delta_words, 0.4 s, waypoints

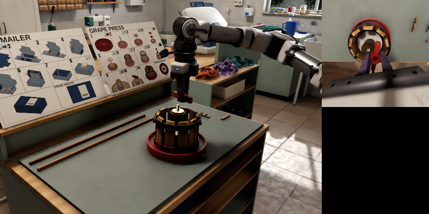R 79 332 921, 0 100 0, 45 0 89, 27. Base. Camera 1412, 1 37 93, 100 -2 0

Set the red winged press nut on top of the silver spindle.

R left 15 up 2 near 16 cw 1 close 27 B500500500
